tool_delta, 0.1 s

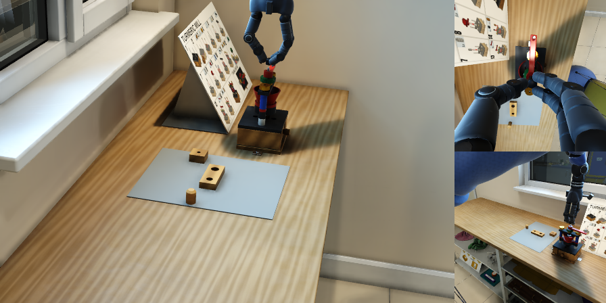R 140 571 1827, 2 100 0, 98 -2 -20, 6, tips 0 -15 176, 15 13 178, -15 15 178. Base. Camera 814, 2 42 91, 100 -6 0

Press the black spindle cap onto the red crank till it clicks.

R500498506501499500494t500510496i500491496m500491496 B500500500
